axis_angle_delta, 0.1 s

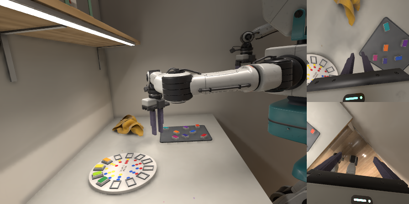R 407 -169 997, 0 0 -100, 0 -100 0, 128. L 463 431 839, 3 1 -100, 12 -99 0, 28. Camera -257 863 1165, 84 -49 -21, -52 -85 -8

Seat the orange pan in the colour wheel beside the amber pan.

right position: 0.0 0.0 0.0; rotation: 0.13 0.05 -0.99 0.1
left position: 0.7 -5.0 -0.1; rotation: -0.04 0.19 -0.98 2.6
